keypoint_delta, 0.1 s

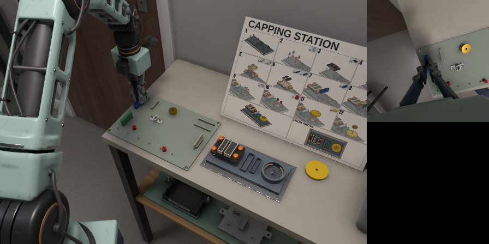R -188 742 789, -1 100 0, 84 1 -55, 8. Base. Camera 775, -5 74 67, 100 6 0

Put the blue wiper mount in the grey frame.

R500496500507501495493501504 B500500500
